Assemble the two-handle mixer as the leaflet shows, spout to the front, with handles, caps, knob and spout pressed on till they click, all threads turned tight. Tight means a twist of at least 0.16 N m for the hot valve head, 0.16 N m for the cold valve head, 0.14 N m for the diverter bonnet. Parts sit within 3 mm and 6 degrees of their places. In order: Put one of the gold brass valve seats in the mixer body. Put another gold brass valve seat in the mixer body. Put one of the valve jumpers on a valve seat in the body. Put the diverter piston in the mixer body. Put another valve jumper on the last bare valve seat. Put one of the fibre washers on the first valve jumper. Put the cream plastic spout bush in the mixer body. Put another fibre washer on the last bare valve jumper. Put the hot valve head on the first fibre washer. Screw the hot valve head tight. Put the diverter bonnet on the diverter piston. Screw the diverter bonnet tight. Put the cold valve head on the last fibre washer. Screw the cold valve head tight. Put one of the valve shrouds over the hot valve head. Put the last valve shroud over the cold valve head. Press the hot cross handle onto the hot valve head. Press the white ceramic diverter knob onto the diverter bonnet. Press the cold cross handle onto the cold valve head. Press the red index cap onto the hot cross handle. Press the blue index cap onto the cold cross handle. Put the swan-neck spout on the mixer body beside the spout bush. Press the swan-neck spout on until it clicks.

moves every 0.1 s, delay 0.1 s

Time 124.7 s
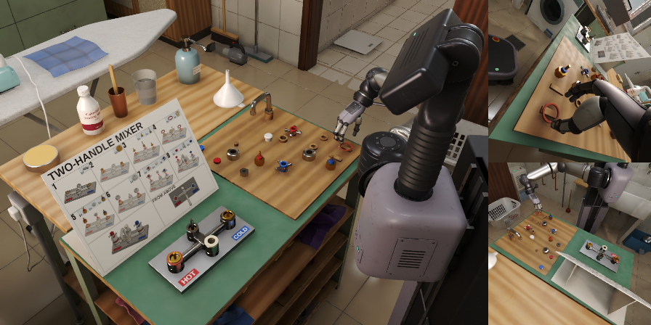C542 R586734544500600500415500447048t513509604i520569605m505570605r492534555e630672493

R499522499
R499516499
hold
R499504499
hold
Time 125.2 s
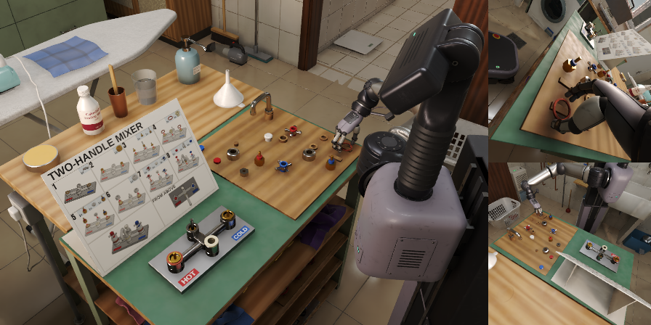C542 R586743544500600500415500447048t513509604i520569605m505570605r492534555e629675494

Rt500505500i500496500m500496500
Rt500506500i500495500m500495500
Ri500495500
Rt500505500i500495500m500495500
Rt500504500i500495500m500495500
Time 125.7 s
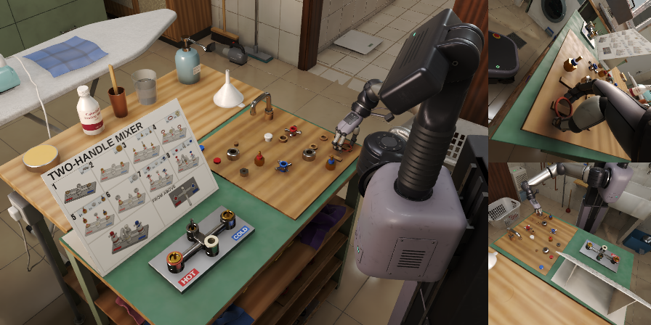C542 R586744544500600500415500447040t513513605i520566605m505566605r492534555e629675494

Rt500499500i500500499
Rt500503500i500499500m500499500
Rt500508498i499497499m500499499r500500498
Rt500508499
Rt500506499r500500497
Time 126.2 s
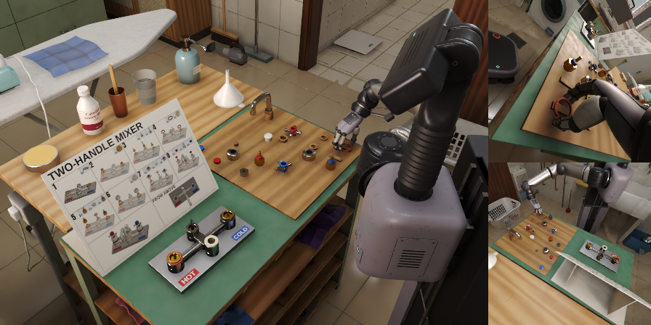C542 R586744544500600500415500447037t513514605i520564605m505563605r492534555e629675494

Rm500497500
Rr500500498
Ri500496500r500500498
hold
hold
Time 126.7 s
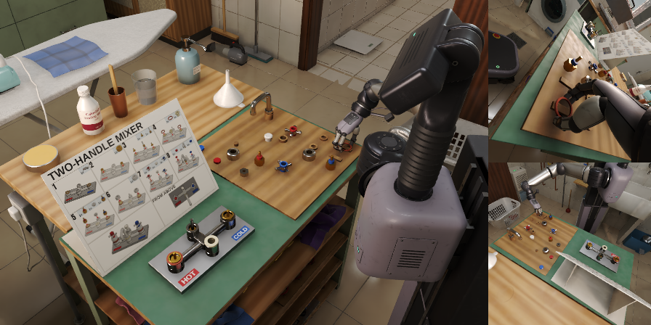C542 R586744544500600500415500447036t513515604i520563605m505563605r492534552e629675494

R497486497r500501499e503496497
R493472494e506491495
R483461484e511484490
R471458474e512482489
R461462465t501506499r500500499
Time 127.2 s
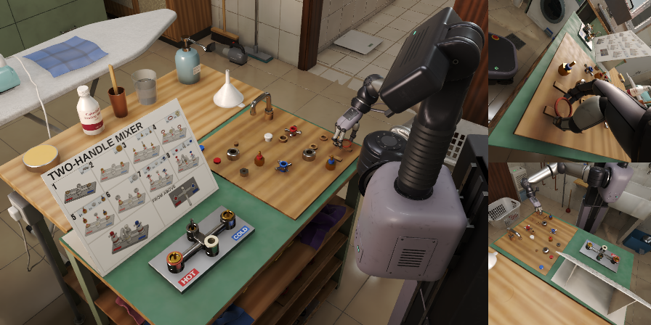C542 R584737542500600500415500447036t513515604i520563605m505563605r492535550e631673492

R454467459t501507499m500497499
R450474456t501508499
R449479454500500500500r500501499
R447483453i500496499
R447485452
